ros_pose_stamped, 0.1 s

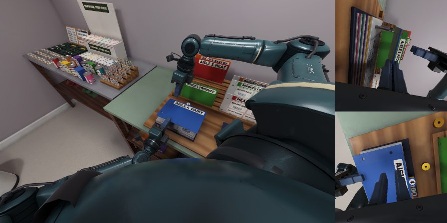R 412 -330 162, 7 16 -98, 41 -91 -12, 16. L 353 -235 83, 44 -90 0, 0 0 100, 2. Base. Head -35 49. Camera 93 -46 514, 54 -38 -75, -58 -81 0
right_pose: {position: {x: 0.4119, y: -0.3304, z: 0.1617}, orientation: {x: -0.975, y: -0.205, z: -0.049, w: 0.074}}
right_gripper: {position: 0.0155}
left_pose: {position: {x: 0.3530, y: -0.2346, z: 0.0833}, orientation: {x: 0.689, y: 0.159, z: 0.157, w: 0.689}}
left_gripper: {position: 0.0015}
base: {forward: 0.0000, left: 0.0000, turn_left: 0.000}
head: {pan: -0.619, tilt: 0.852}

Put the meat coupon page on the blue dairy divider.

right_pose: {position: {x: 0.3807, y: -0.3670, z: 0.1768}, orientation: {x: -0.974, y: -0.206, z: -0.069, w: 0.071}}
left_pose: {position: {x: 0.3592, y: -0.2317, z: 0.0775}, orientation: {x: 0.688, y: 0.160, z: 0.157, w: 0.690}}
left_gripper: {position: 0.0000}
base: {forward: 0.0000, left: 0.0001, turn_left: 0.000}
